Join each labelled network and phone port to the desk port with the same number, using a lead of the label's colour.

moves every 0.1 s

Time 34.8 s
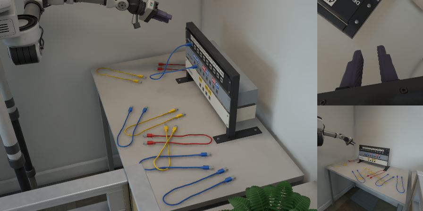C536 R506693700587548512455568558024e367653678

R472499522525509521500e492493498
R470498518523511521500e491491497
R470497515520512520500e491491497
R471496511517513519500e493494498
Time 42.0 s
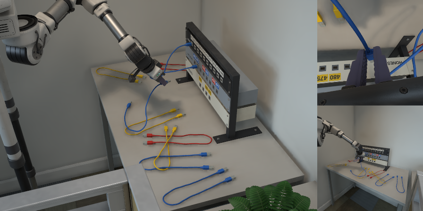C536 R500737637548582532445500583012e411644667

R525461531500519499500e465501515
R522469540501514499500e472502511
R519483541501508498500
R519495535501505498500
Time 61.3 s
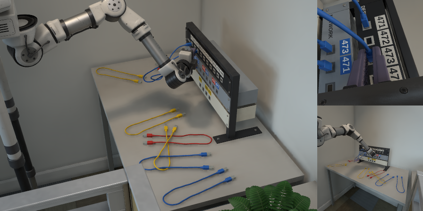C536 R532712654537500593500400500010e452650630

R507499504500502500500
R510499504
R511499505
R512499505
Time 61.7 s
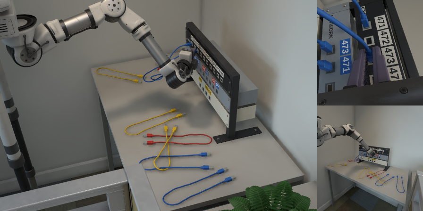C536 R532712654536500593500400500010e452651630

hold
hold
hold
hold
R506499504500503500500
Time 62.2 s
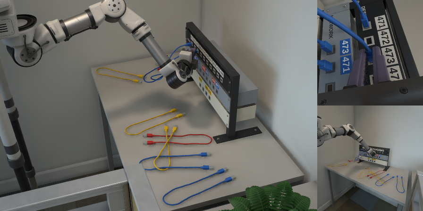C536 R532712654536500593500400500010e452651629

R501499502500502500500
R499499502
hold
R500499501500500500500
hold
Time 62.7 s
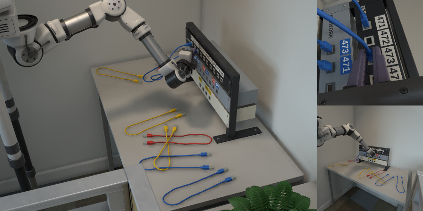C536 R532712654537500593501400500010e452650630

R500499501501500499510
R500499501501500499507
hold
hold
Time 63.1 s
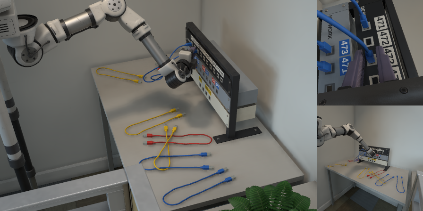C536 R532711655537499593500400500020e452650630

hold
R501500500499500501500
R501500500499500501483
hold
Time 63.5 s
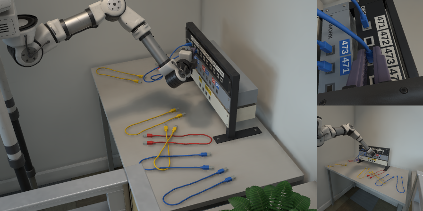C536 R532712655537501593501400500010e452650630

hold
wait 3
R502499502500501500500
R505499503
R507499504500502500500
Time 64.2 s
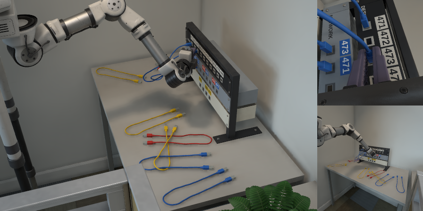C536 R532711655537501593501400501010e452650630

R510499505
R511499505
hold
hold
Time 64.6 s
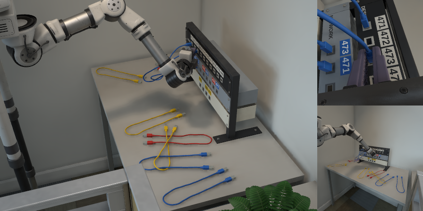C536 R532712655536501593501400501010e452650630

R511498506
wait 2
R506498504500502499500
R501498502500501499500e497499505
R500498502
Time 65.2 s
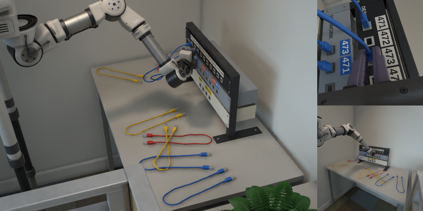C536 R532712655536501593501400501010e452650630

R500498502
R500498502
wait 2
R500498502501500500510
R500498502501500500508
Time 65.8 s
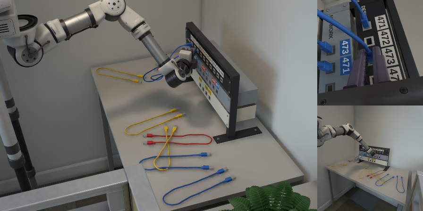C536 R532712655537501593502400501010e451650631

hold
hold
R499500498
R494500487
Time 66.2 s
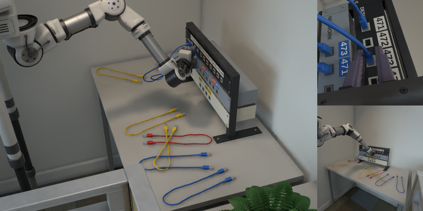C536 R531711655537501593501400500018e451650631

R490499476498500499500
R487496473492500498500
R486492477486499497500
R485489486480499495500
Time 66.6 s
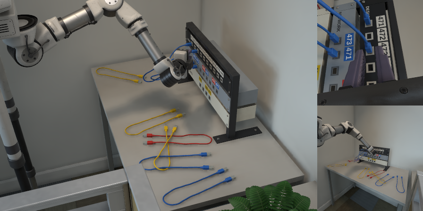C536 R526709644537512592498401514018e450645631

R485486492475499494500e473481532
R486484496472499493500e466486541
R486484496471499493500e463489541
R485485495471499493500e461499542
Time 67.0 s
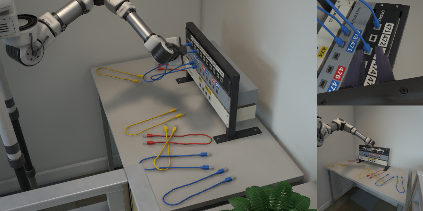C536 R520703642539544581489415551018e437638645

R482488493471499493510e459505541
R472500490471498492500e459508538
R461513484471497492500e458512535
R452523479472496492500e456520535
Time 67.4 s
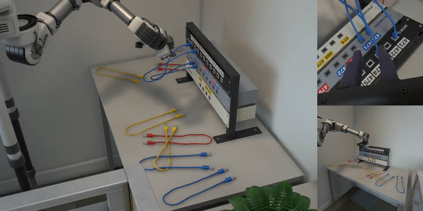C536 R507704636543568559479445580028e420641661

R448528477472496492500e453528534
R447529477472496492500e448532532
R451528476472495491500e447538528
R471523476474493491500
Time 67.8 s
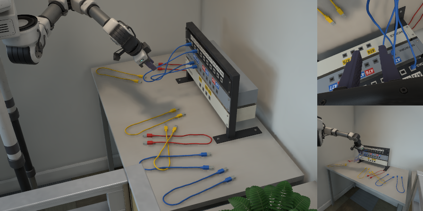C536 R486715627550580532468483593028e400654674

R497516478478492492500
R524512484487492496500
R540511491495493499500
R536520497499495500500
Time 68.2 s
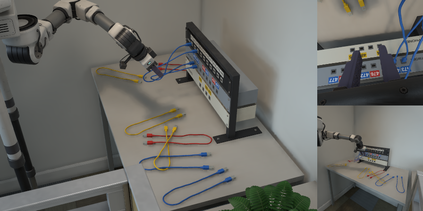C536 R497720621552582524458500591028e403664674

R523531500500497500500e521521493
R511538501
R506540501500499500500
R503541501
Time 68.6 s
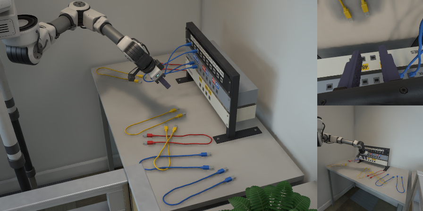C536 R501736622551582525456500590028e410672672

R502542501500499500500
R502542501e503525496
R503540501500499500500e503526495
R503537501500499500500
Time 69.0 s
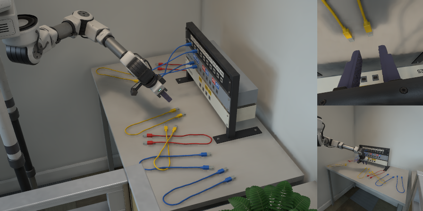C536 R502753622551582526454500589028e411682670

R502531501
R500518501
R500506500
hold
hold
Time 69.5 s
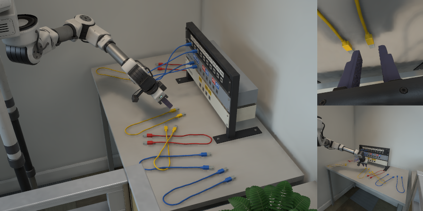C536 R503759623551582526454500589028e412687669

R506512504500501500500
R511523506500502500500
R510527505
R506523503
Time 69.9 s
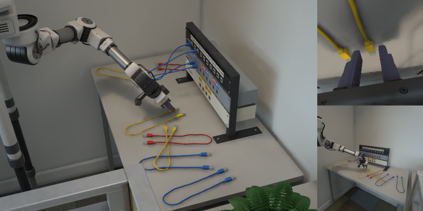C536 R506767624551582525456500590028e413690668

R502514502
hold
R500503500500500500500
hold
hold
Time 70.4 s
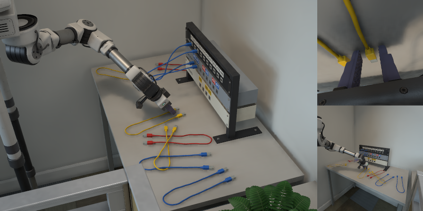C536 R507769625552582525456500590028e414691667

R500501500
R500500501500500500472
hold
hold
R500500500
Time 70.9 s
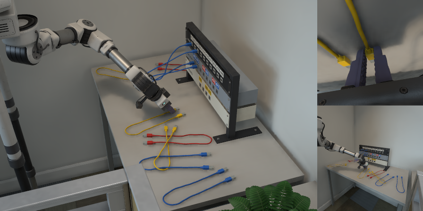C536 R507769625552582525456500590013e413691667

hold
hold
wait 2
R504485504500501500500e498493503
R508469509500502500500e497482506
